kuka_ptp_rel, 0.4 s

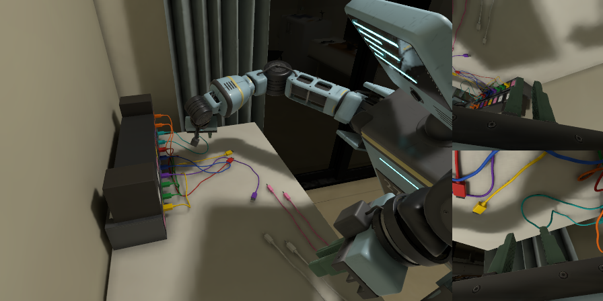R joints 142 57 -119 81 72 -100 123, 542 -565 893, -13 -58 -80, 97 -23 1, 38. L joints 132 48 -61 112 -77 91 -165, 488 159 1091, 30 -41 -86, 80 60 -1, 14. Torso joints 323. Base. Camera 667 344 1433, -19 -81 -56, -97 24 -2

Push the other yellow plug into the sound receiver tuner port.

R: PTP_REL {A1 -4.23, A2 -2.59, A3 2.79, A4 -9.54, A5 8.95, A6 -9.38, A7 18.54}
L: PTP_REL {A1 -0.19, A2 0.06, A3 -0.08, A4 0.10, A5 -0.10, A6 -0.14, A7 -0.02}
SET_torso({t1 1.3})
